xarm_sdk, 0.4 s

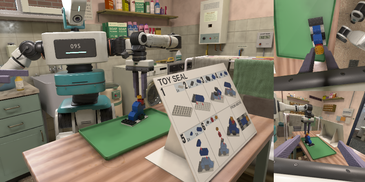R 423 -192 257, 9 99 -7, 100 -9 0, 128. L 342 288 116, 0 0 -100, -76 -65 0, 30. Base. Camera 1170 96 358, -95 20 -25, 22 98 -4
right.set_servo_cartesian([423.5, -191.8, 257.4, 178.6, -86.0, 86.2])
right.set_gripper_position(850)
left.set_servo_cartesian([342.3, 287.6, 116.1, -179.9, -0.1, -49.8])
left.set_gripper_position(197)
base.move(0.0, 0.0, 0.0)

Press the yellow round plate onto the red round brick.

right.set_servo_cartesian([423.5, -191.8, 257.3, 178.7, -86.0, 86.1])
left.set_servo_cartesian([342.6, 287.4, 108.6, -180.0, -0.1, -49.8])
left.set_gripper_position(2)
base.move(-0.1, 0.0, 0.0)
